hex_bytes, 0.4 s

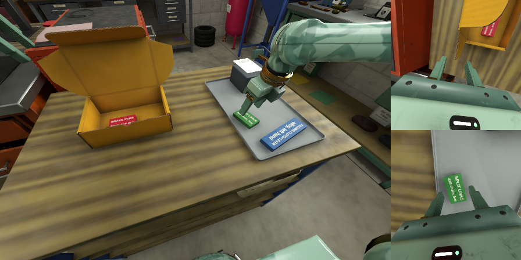R 181 320 365, -12 98 17, 84 0 54, 60. L -412 146 375, 14 95 29, 27 24 -93, 45. Base. Head -16 50. Camera 380, 0 77 64, 100 0 0

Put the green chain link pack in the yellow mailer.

7947F189B80A81678D748800800800800800800970800800800800800
